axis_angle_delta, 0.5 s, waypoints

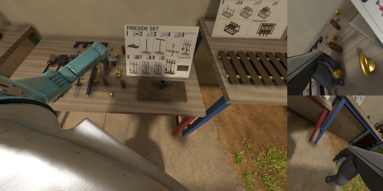R 100 -419 560, -1 0 -100, 100 -1 -1, 50, tips 15 14 125, 21 80 125, 4 79 125. L 504 556 646, -25 1 -97, -70 -69 18, 41, tips 15 -18 125, 21 -74 125, 4 -75 125. Base. Head 33 59. Camera 169 37 1245, 44 28 -85, 54 -84 0

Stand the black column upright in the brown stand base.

right position: 0.0 0.0 0.0; gripper: 5.0; thumb: 0.0 0.0 0.0; index: 0.0 0.0 0.0; middle: 0.0 0.0 0.0
left position: -0.3 0.1 5.1; rotation: 0.05 -0.35 0.94 3.5; gripper: 3.1; thumb: 0.0 -1.0 -0.1; index: 0.0 0.4 0.0; middle: 0.0 0.2 0.0
base: 0.0 0.0 0.0
